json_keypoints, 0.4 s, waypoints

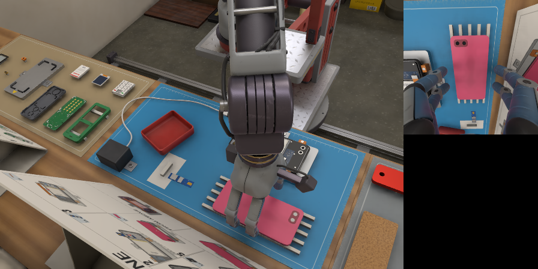R 846 298 847, 0 0 -100, 100 1 0, 87, tips 18 -51 146, 18 51 146, -18 51 147, -18 -51 147. Camera 1123 428 1404, -50 -42 -76, -52 84 -12
{"arm": {"points": [845.7, 298.2, 967.3, 792.3, 297.5, 847.4, 898.8, 298.0, 847.3], "thumb": [18.4, -51.0, 146.4], "index": [18.4, 51.5, 146.4], "middle": [-18.4, 51.4, 146.5], "ring": [-18.4, -51.5, 146.8]}}

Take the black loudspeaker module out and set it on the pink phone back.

{"arm": {"points": [846.0, 297.3, 967.2, 784.2, 297.8, 847.6, 906.4, 297.4, 846.9], "thumb": [18.4, -62.0, 147.5], "index": [18.4, 61.5, 147.5], "middle": [-18.4, 62.4, 147.5], "ring": [-18.4, -61.5, 147.8]}}
